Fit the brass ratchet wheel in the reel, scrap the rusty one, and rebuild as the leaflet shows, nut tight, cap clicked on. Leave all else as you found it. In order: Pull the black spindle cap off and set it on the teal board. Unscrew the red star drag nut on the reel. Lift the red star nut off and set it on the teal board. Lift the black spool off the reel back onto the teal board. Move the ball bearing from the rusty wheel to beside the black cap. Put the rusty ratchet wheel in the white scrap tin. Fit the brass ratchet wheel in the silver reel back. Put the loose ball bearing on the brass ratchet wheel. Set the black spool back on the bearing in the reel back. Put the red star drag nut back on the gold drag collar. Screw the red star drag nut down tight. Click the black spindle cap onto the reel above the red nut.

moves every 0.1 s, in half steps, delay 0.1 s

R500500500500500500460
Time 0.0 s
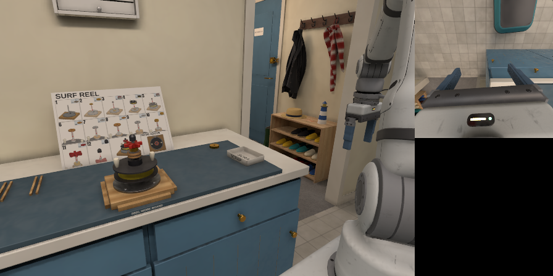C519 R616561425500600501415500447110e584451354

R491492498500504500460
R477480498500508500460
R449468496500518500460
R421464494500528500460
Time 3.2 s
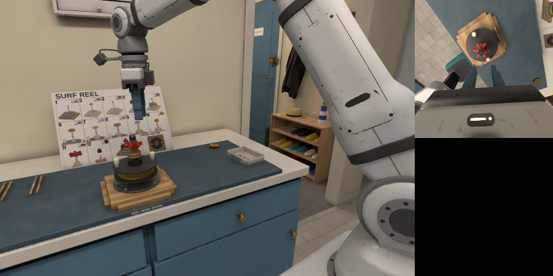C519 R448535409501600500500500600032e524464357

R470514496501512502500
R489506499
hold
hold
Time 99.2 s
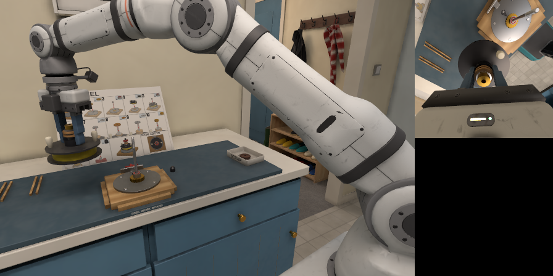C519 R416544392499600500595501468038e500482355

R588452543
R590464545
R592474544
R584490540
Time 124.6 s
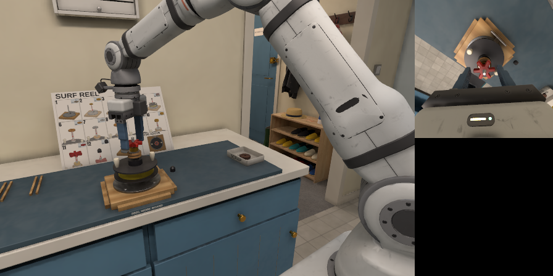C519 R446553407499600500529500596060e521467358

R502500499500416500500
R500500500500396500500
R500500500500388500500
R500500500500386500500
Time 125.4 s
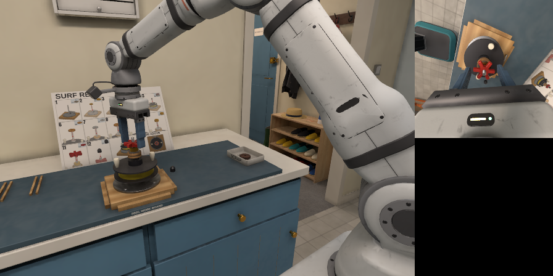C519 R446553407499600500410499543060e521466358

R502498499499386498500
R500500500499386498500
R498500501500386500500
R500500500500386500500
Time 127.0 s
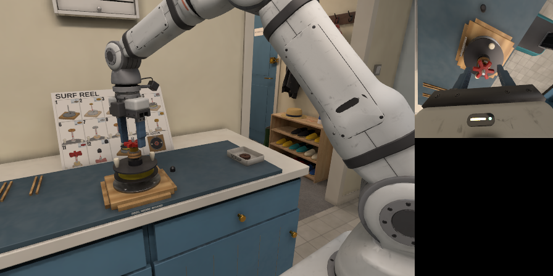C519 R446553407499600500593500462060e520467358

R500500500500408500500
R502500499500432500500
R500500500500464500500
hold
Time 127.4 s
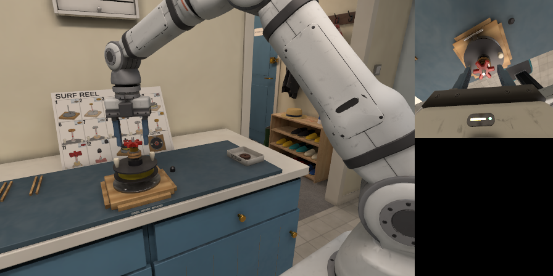C519 R446553407500600500599500516060e520467358

hold
R502500499501500502460
R502500499501500502460
R502498499500500500460
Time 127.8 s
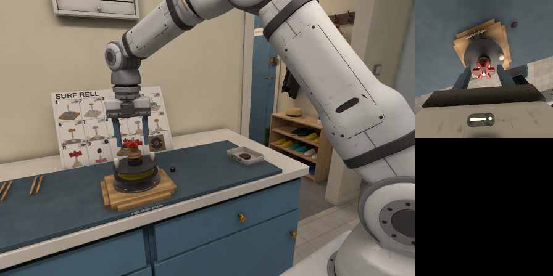C519 R446553407499600500598501522060e521467358

R500498500499500498460
R500500500500500500460
R500500500500500500490
R500500500500504500490
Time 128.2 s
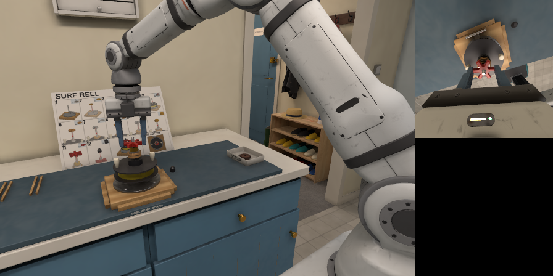C519 R446553407499600500598501522049e521466358

R500500500500528500490
R500500500500556500500
R500500500500586500500
R502500499500604500500
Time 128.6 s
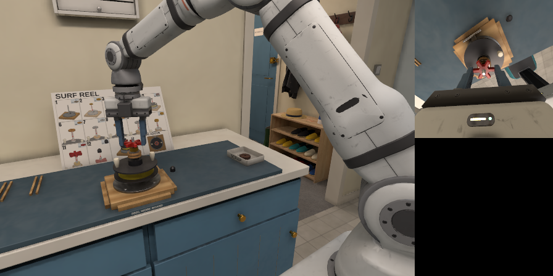C519 R446553407499600500599501487048e521466358

R502500499500612500500
R502500499500614500500
R502500499500614500500
R502500499500614500500
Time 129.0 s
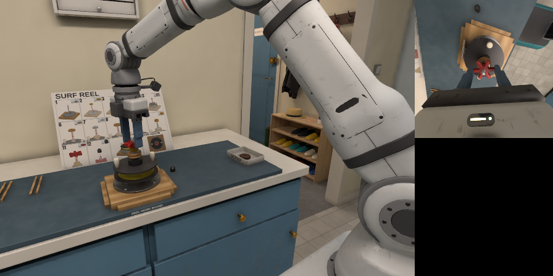C519 R446553407499600500561501420048e521466358

R502500499500614500500
R504500499500614500500
R504500499500614500500
R504500499500614500500
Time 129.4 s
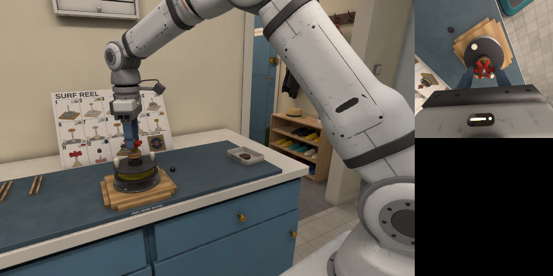C519 R446553407499600500486500401048e521466358

R503500497500614500500
R503500497500614500500
R503500497500614500500
R503500497500614500500
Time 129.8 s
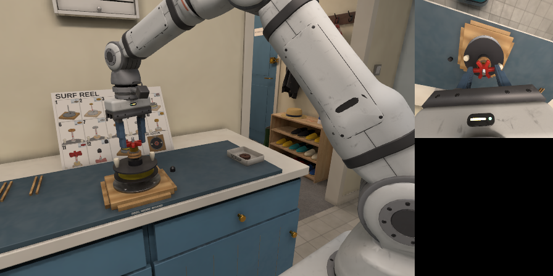C519 R446553408499600500419500441048e521467358

R503500497500614500500
R501500496498614501500
R501500496500614500500
R501500496500614500500
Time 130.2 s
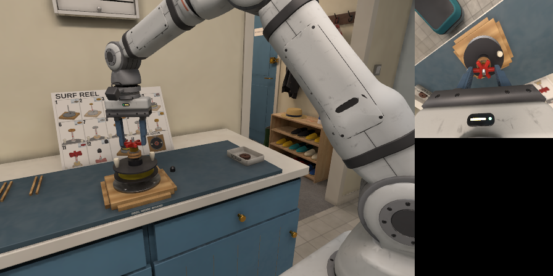C519 R446553408500600500401499517048e520467358

R501500496500614500500
R501500496500616500500
R499500496501616502500
R499500496501614502500
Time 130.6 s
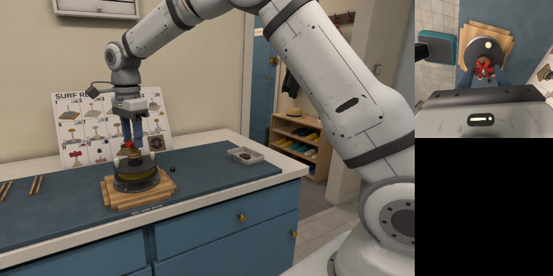C519 R446553408500600500444500583048e520467358

R499500496501614502500
R499500498501610502500
R499500498501592502500
R499500498500566500500
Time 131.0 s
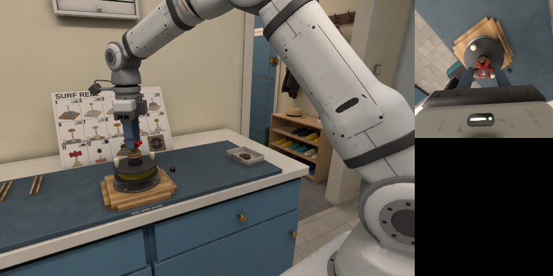C519 R446553407499600500514500599048e520467358

R499500498500536500500
hold
hold
hold
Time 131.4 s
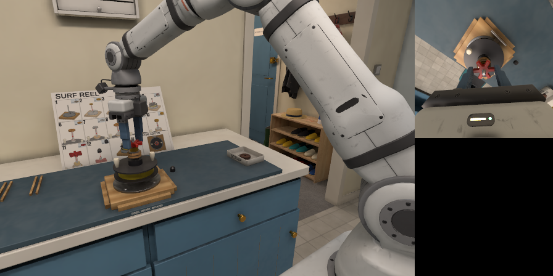C519 R446553407499600500530500595048e520467358

R499500498500500500512
hold
hold
hold
hold
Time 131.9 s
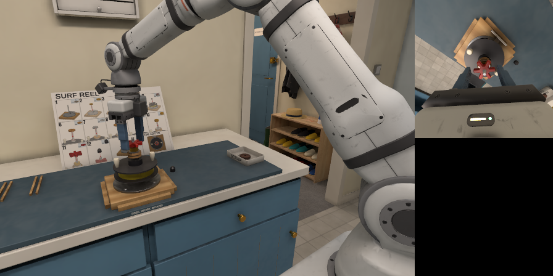C519 R446553407500600500530500595060e520467358

hold
R500498500500486500500
R500498500500458500500
R500500500500428500500
R500500500500404500500
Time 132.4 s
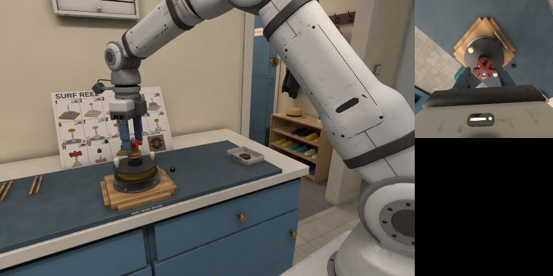C519 R446553407500600500504500600060e520467358

R500500500500392500500
R500500500500388500500
R500500500500386500500
R500500500500386500500
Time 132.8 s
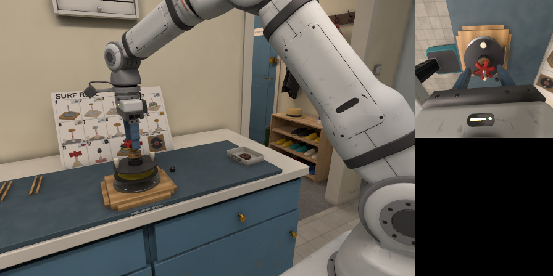C519 R446553407500600500441500581060e520467358

R502498499500386500500
R502498499500386500500
R500500500500386500500
R500500500500386500500
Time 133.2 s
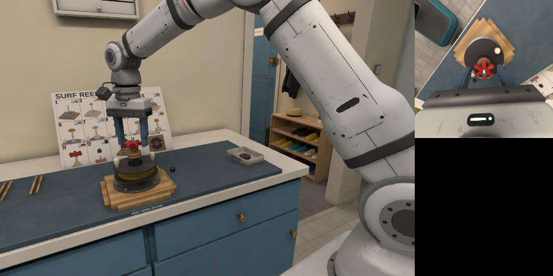C519 R446553407499600500400499504060e521466358

R500500500499386498500
R500498500499386498500
R500500500500386500500
R500500500500386500500
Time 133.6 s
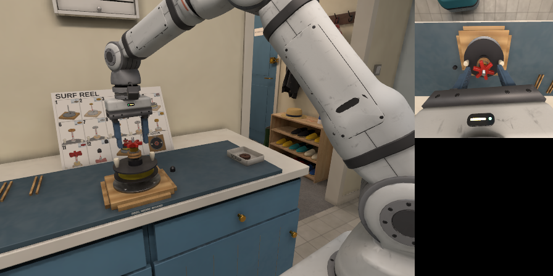C519 R446553407499600500427500431060e520467358

R502500499500386500500
R500500500500386500500
R500500500500386500500
R500498500500386500500
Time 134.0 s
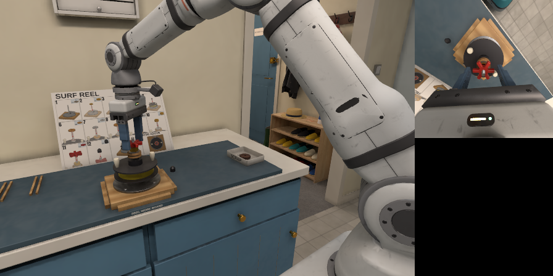C519 R446553407499600500488500401060e521466358

R500498500500386500500
R500500500500386500500
R500500500500386500500
R502500499500386500500
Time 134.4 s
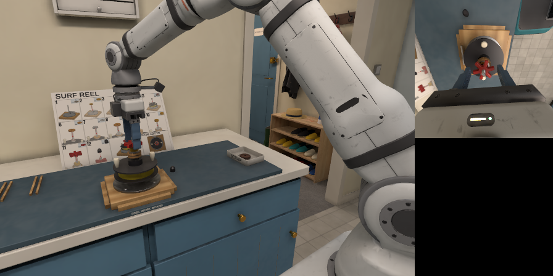C519 R446553407499600500563501422060e521466358

R500500500500386500500
R500500500500386500500
R500500500502398499500
R502500499502420499500
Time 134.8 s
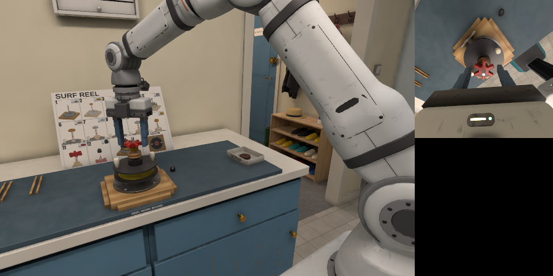C519 R446553407499600500600501491060e520467358

R501498498500448500500
R500498500
R498500501500494500500
R500500500
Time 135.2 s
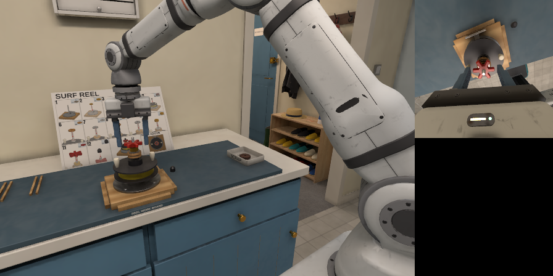C519 R446553407499600500598501522060e520467358

R500500500500500500460
R502498499500500500460
R500500500500500500460
R500500500500500500460
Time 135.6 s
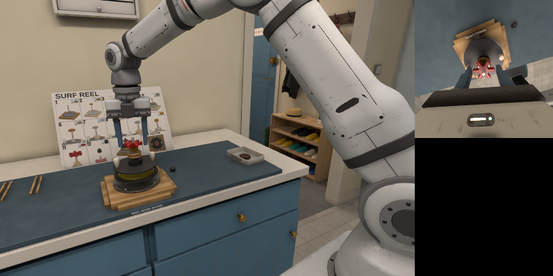C519 R446553407499600500598501522049e521467358

R500500500500500500490
R500500500500500500490
R500500500500516500490
R500500500500542500500
